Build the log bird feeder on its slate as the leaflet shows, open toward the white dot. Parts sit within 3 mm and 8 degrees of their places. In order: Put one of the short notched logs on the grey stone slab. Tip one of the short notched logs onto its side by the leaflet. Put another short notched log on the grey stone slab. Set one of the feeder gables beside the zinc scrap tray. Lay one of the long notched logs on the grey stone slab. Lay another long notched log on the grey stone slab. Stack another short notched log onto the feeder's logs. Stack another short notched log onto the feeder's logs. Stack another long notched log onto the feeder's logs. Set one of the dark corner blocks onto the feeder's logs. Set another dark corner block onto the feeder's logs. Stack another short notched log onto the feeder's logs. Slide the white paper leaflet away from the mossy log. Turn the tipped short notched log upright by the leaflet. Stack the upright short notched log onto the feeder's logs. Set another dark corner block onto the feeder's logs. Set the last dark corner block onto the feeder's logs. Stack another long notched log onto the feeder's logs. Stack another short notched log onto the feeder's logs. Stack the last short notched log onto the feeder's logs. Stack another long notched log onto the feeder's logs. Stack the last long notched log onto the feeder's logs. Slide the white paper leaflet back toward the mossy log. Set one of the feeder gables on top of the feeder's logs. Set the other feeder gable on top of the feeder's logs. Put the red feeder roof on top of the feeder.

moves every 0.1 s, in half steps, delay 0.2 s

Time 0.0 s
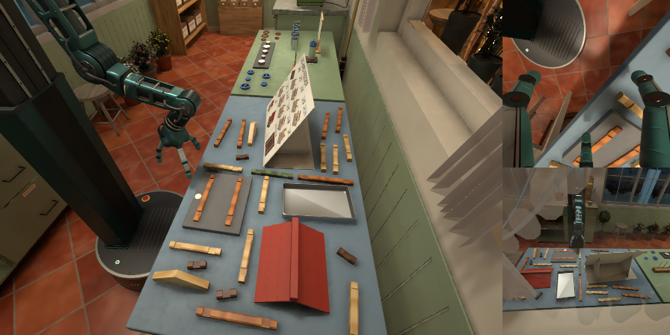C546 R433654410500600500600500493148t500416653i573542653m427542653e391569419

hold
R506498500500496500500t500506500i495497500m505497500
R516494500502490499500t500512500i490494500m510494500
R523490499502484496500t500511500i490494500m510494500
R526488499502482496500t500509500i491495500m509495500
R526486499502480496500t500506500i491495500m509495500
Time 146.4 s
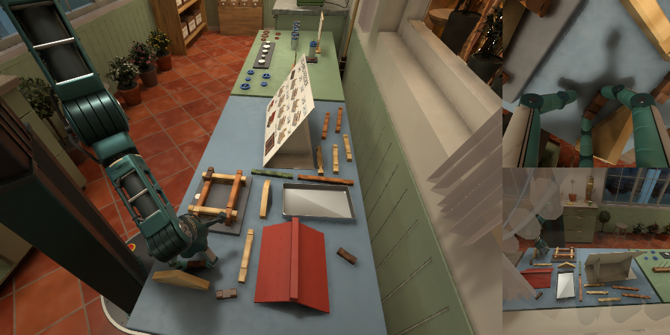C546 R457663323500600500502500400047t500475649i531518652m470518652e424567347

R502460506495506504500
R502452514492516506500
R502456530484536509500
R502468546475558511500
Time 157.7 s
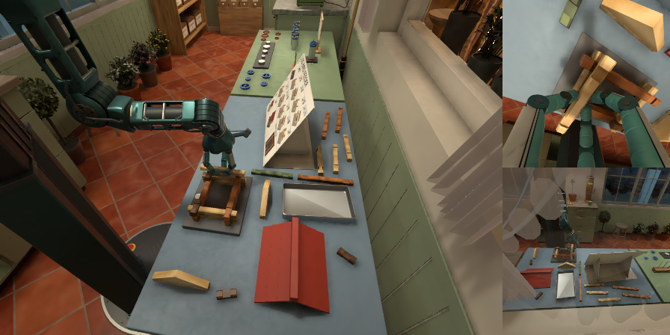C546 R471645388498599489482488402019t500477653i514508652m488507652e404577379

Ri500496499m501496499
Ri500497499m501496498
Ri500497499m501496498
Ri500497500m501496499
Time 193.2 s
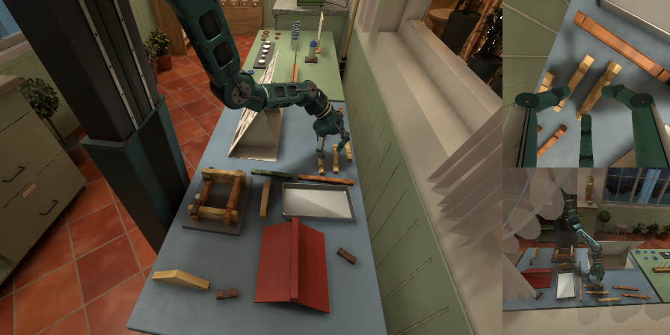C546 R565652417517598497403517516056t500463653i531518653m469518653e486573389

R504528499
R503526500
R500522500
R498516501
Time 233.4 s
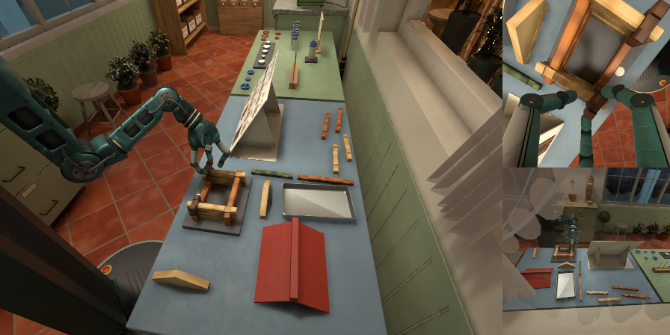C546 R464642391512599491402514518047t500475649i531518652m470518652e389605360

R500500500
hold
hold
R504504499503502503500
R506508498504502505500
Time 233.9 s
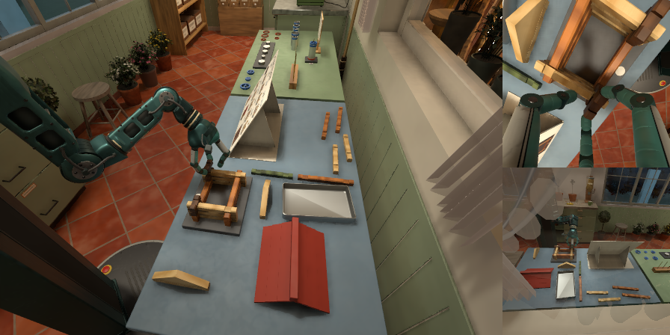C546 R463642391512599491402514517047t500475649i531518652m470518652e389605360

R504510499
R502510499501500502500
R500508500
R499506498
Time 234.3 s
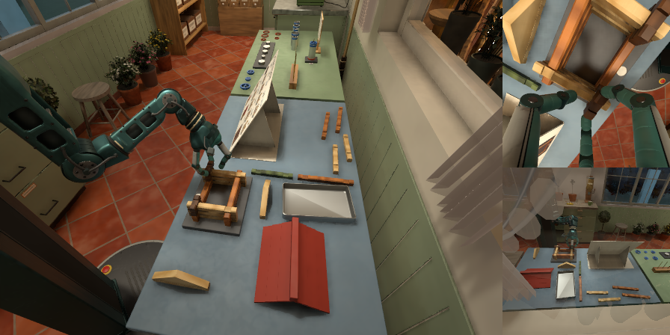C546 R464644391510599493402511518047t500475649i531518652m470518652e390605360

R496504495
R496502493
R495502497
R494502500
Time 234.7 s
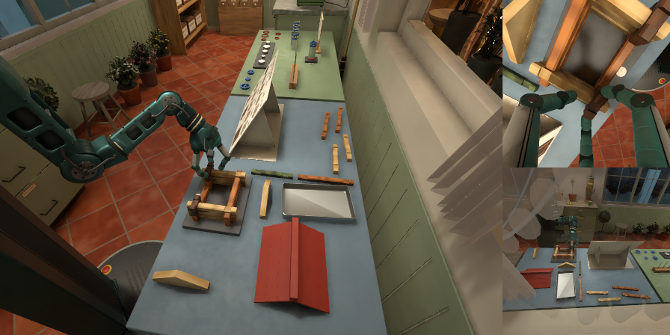C546 R464645390510599493402511518047t500475649i531518652m470518652e389605360

R497502503
R501502504
R504504505
R504504502
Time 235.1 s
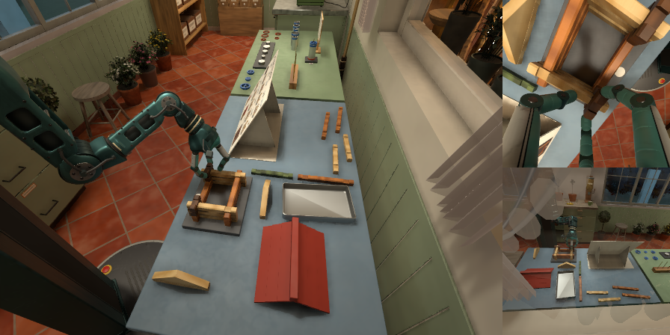C546 R463645391510599493402511518047t500475649i531518652m470518652e389605360

R503502500
R503502500
hold
hold
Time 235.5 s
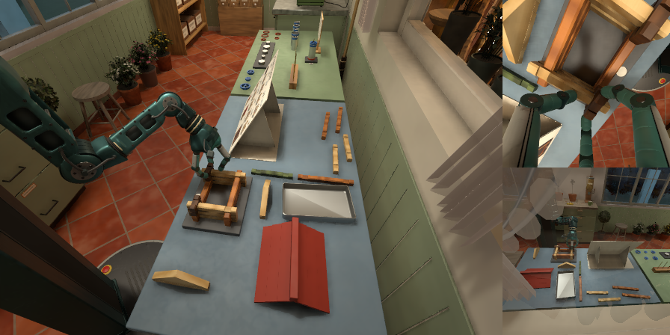C546 R464646391510599493402511518047t500475649i531518652m470518652e389605360

hold
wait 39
Rt500496501i489493496m511494496
Rt500490503i497498499m502499499
Rt500485503i504502500m496502500
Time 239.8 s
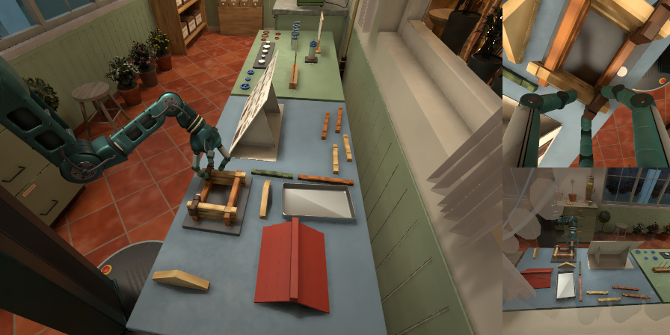C546 R464646391510599493402511518048t500474649i531518652m470518652e389605360

Ri505503500m495503500
Ri505503500m495503501
Rm497502501
Ri501500500m499500500
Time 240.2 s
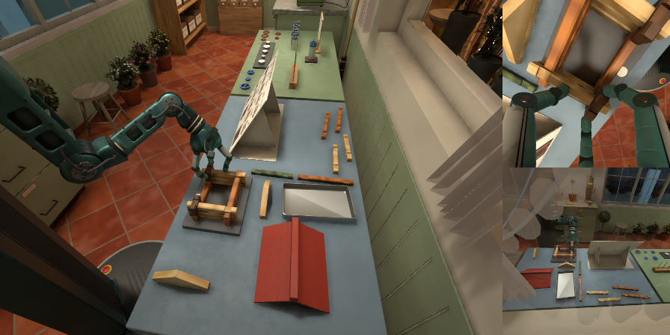C546 R464646391510599493402511518065t500460652i535520652m465520652e389605360

R500498500t500497500i502501500m498501500
R500484500t500494500i504502500m496502500
R499466496502502499500t500502500i498499500m502499500
R495454478506510500500t500509500i492496500m508495500
R488450455508520501500t500511500i490494500m510494500
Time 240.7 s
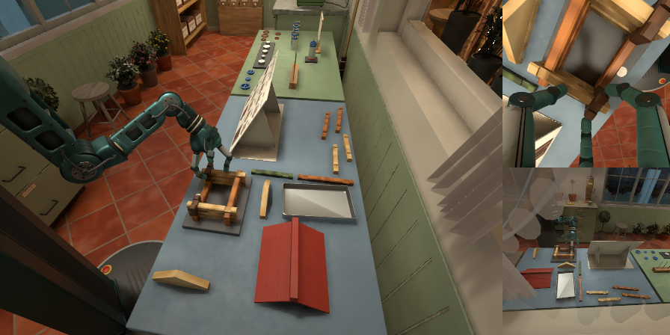C546 R464644391510599493402511518072t500456652i538522652m462522653e390605360

R481454425510536499500t500504500i497498500m503498500
R474462399513552500500t500504499i495497499m506497498
R470470384514564498500t500501500i499499500m502499500
R469476380513572497500t500504500i496498500m504498500
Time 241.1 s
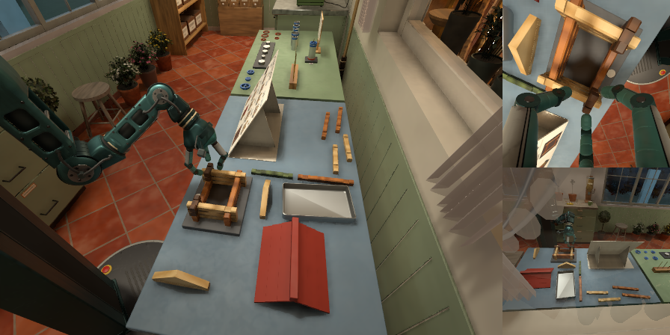C546 R461634379510600498408510537054t500465652i531518652m470518653e386606356

R467482381509578495500t500500501i499499500m501499500
R470484384508580494500t500506499i492495498m508495498
R469484390508580494500t500499500i500500501m500500501
R471484391508582491500t500505499i495497499m505497499
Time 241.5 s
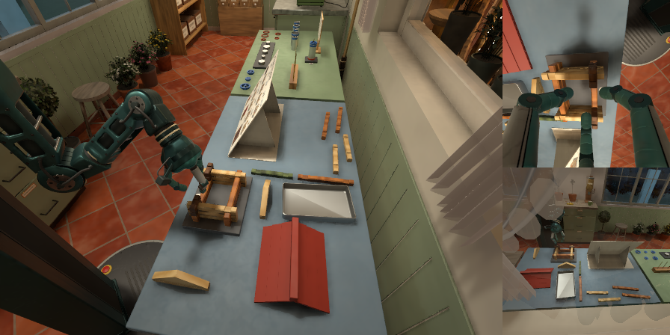C546 R454629355513599502439506579047t500468652i527516652m473515652e381606353

R471486391505582488500t500499501i502501501m497502501
R469486390505580485500
R466484389503578482500
R465484385500576482500
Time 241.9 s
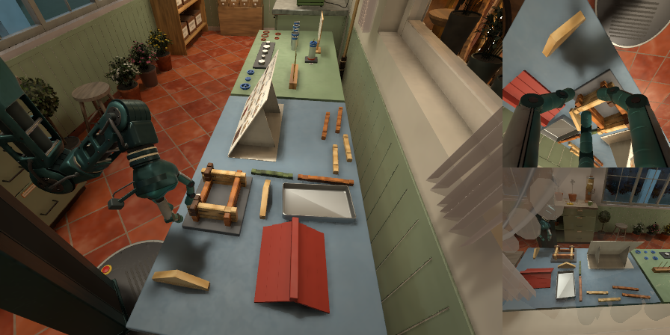C546 R448626332522598499494502600040t500471652i524514652m476514652e380606352

R464484381496570483500
R466484379494562484500
R468484385491548487500
R472486396491534492500
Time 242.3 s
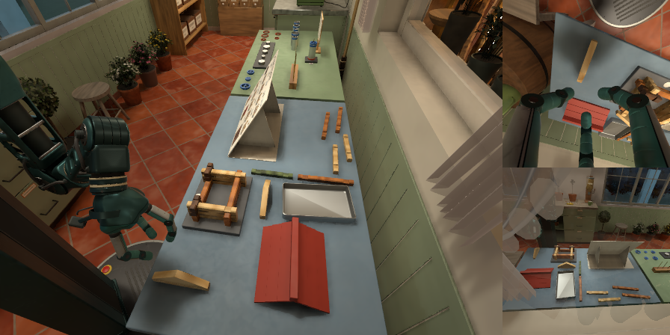C546 R441622307532594486544498590044t500470653i526515652m474515652e382606351

R476488416492520496500
R484492438494510500500
R490494461
R496498480497502500500
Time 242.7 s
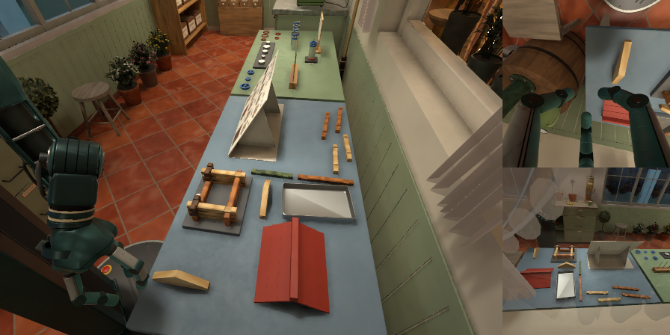C546 R436619287533591475562499578044t500470653i526515652m474515652e386606347

hold
hold
hold
B500500503
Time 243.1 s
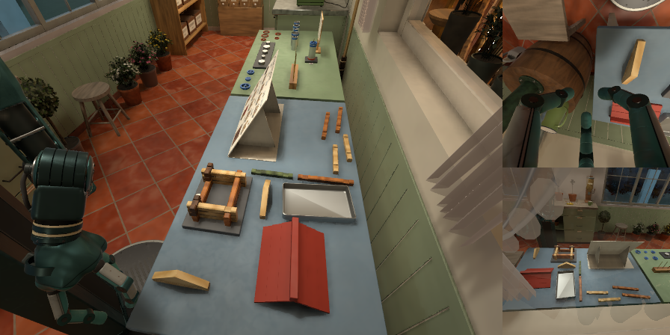C546 R435619283533591474564500577044t500470653i526515652m474515652e387606346

B500500515
B499500533
B499500550
R500498503 B499500561
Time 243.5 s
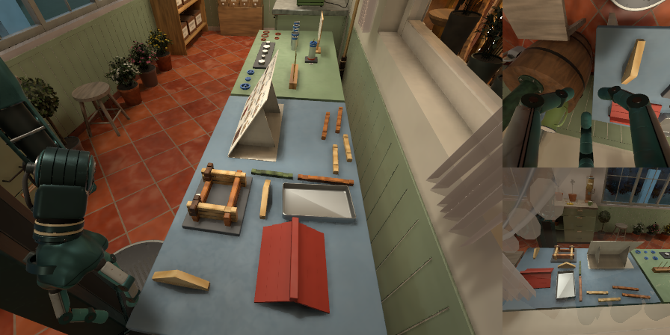C546 R436619285533591474561500579044t500470653i526515652m474515652e386606347

B498500567
R501500502 B498500568
B499500563
B499500551
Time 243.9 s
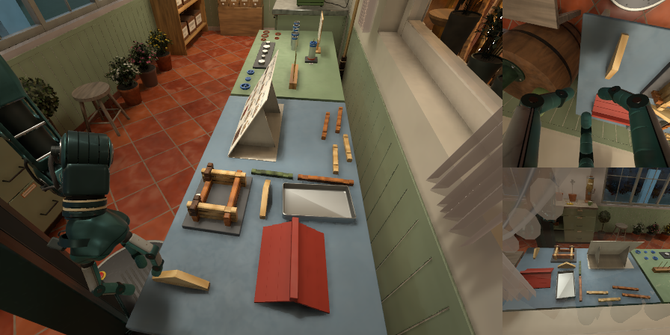C546 R445619299537591481546500589044t500470653i526515652m474515652e384606351

R500500500 B499500536
B500500519
B503500505
R500500497 B511500499
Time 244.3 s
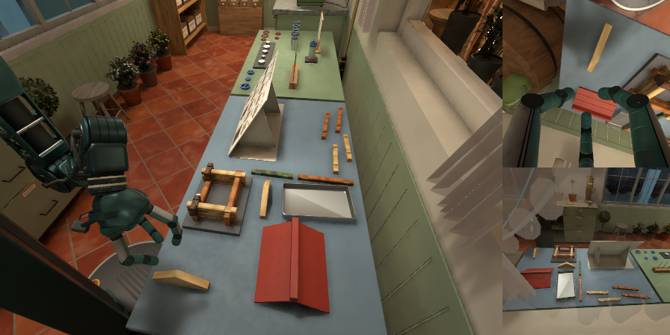C546 R449619311540591486534500594044t500470653i526515652m474515652e382606353

B522500498
B533500499
B543500499
B551500499
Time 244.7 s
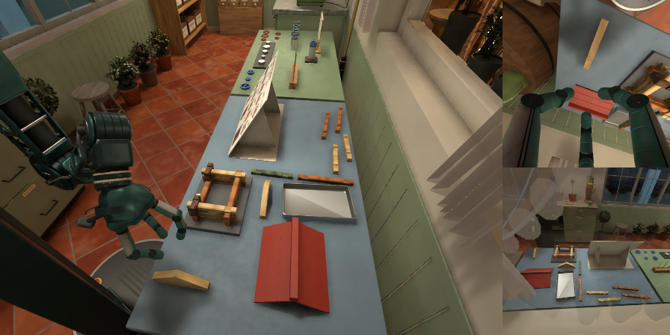C546 R452619315540591486534499594044t500470653i526515652m474515652e387606360

B558500500
B563500500
B567500500
B569500499
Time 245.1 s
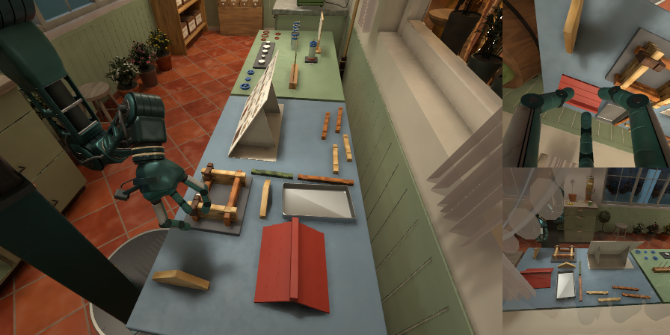C546 R465619333540591486534500594044t500470653i526515652m474515652e401606379

B570500499
B568500500
B566500500
B560500500
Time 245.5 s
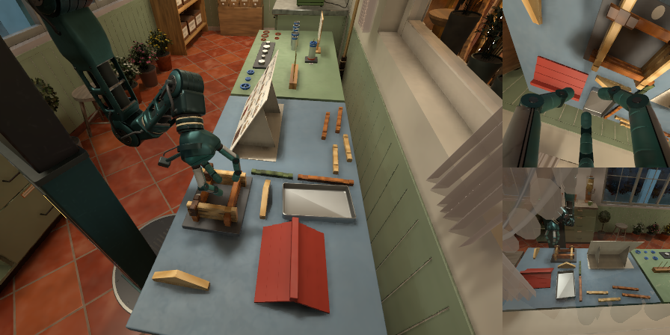C546 R482619358540591486534500594044t500470653i526515652m474515652e417606403

B555500499
B547500500
B538500500
B527500500
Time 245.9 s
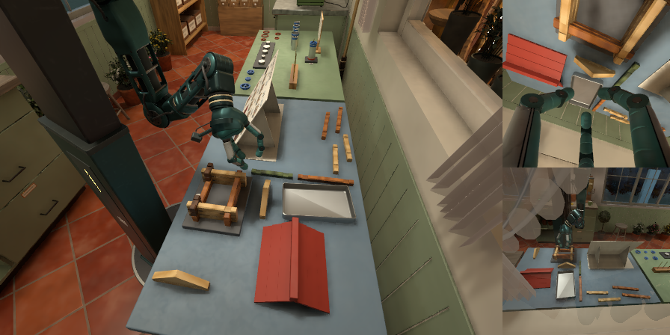C546 R496619378540591486534500594044t500470653i526515652m474515652e431606422

B517500500
B507500499
B502500495
B502500487
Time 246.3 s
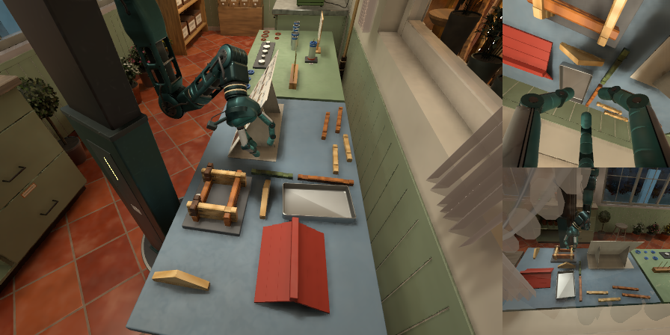C546 R502619387540591486534500594044t500470653i526515652m474515652e435606429

B505500478
R501500502 B508500469
B510500461
B512499453
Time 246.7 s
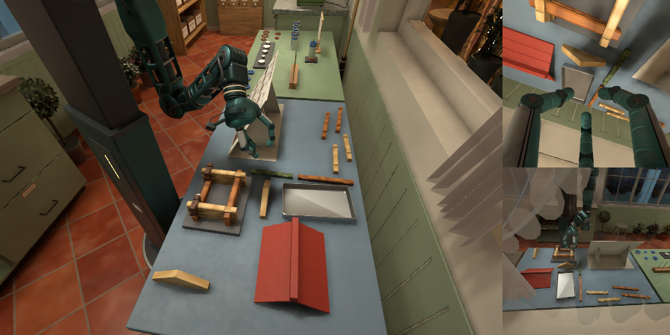C546 R501619383539591484538500592044t500470653i526515652m474515652e437606430

R499500498 B514499445
B515499439
B516499434
B518499428
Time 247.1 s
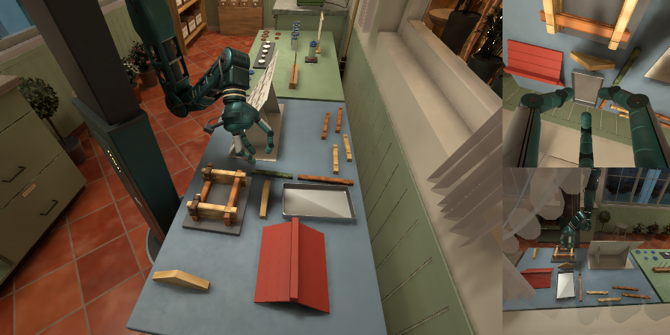C546 R499619375536591479551500586044t500470653i526515652m474515652e442606430

B520499424
B520498420
R500500500500502500500 B521498417
B521498416
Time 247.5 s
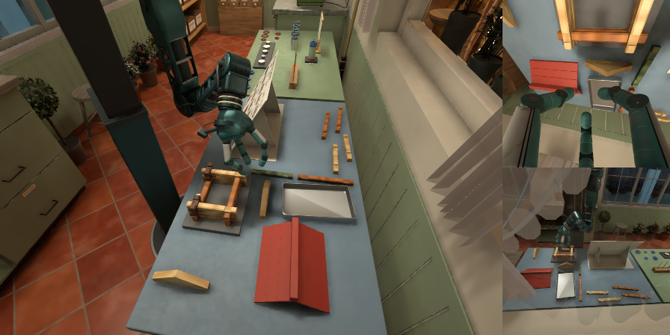C546 R493619364531591471568500573044t500470653i526515652m474515652e450606430

B521498417
B521498416
B522498416
B521498419
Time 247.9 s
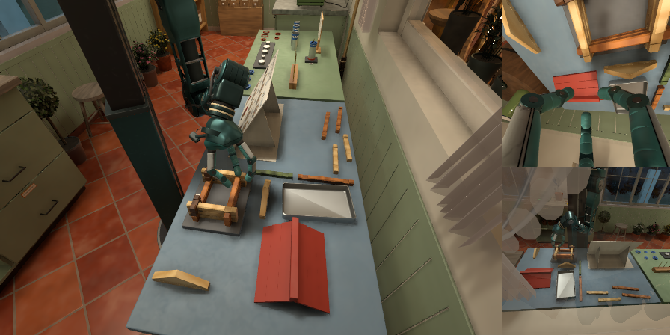C546 R484619353523591464585500553044t500470653i526515652m474515652e458606427

B520498422
B518498426
R499500498 B517498430
B516499436
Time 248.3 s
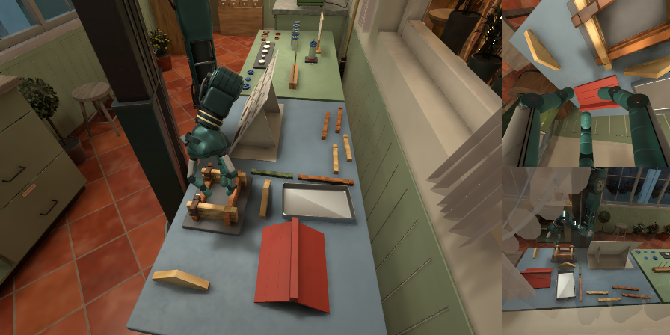C546 R473619345514591460595500532044t500470653i526515652m474515652e466606423

R500500500 B515499443
B513499449
B511499456
B509499464
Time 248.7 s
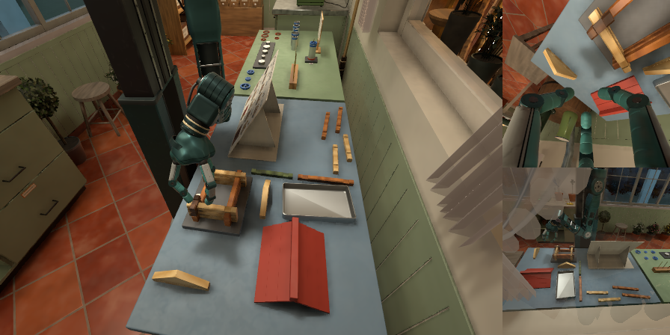C546 R464619341506591458599500514044t500470653i526515652m474515652e470606419

B507499472
R500500500 B505499480
R500500500500498500500 B502499489
R501500502
